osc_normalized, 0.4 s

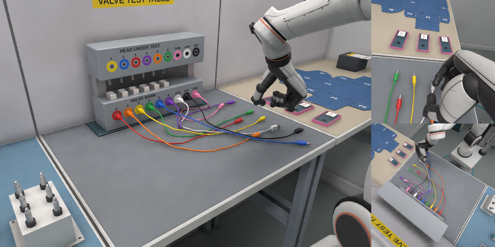R 533 -196 936, 36 13 -92, -22 -95 -22, 8, tips 25 45 155, 25 89 156, 9 61 105, -14 57 94, -30 55 84. Base. Camera -83 460 1312, 77 -45 -45, -50 -87 1

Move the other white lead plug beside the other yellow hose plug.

[-0.028, 0.045, -0.064, -0.168, -0.047, -0.812, 0.88, 0.000, 0.000, 0.000, 0.000, 0.000, 0.000, 0.000, 0.000, 0.000, 0.000, 0.000, 0.000, 0.000, 0.000, 0.000, 0.000, 0.000, 0.000]
